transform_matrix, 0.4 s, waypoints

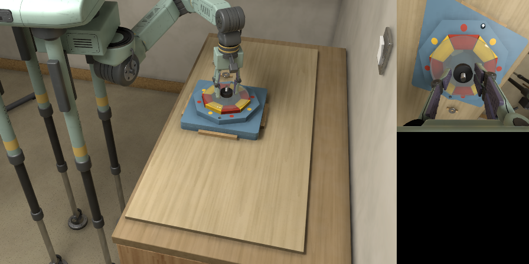R 581 7 962, 0 0 -100, -97 -26 0, 49. Base. Camera 616 -1156 1771, -8 76 -65, 99 11 0
matrix: 0.262 -0.965 0.002 0.581 -0.965 -0.262 0.003 0.007 -0.003 -0.003 -1.000 0.962; gripper: 0.049
base: 0.000 0.000 0.000

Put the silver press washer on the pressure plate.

matrix: 0.350 -0.937 0.001 0.579 -0.937 -0.350 0.003 0.027 -0.002 -0.002 -1.000 0.987
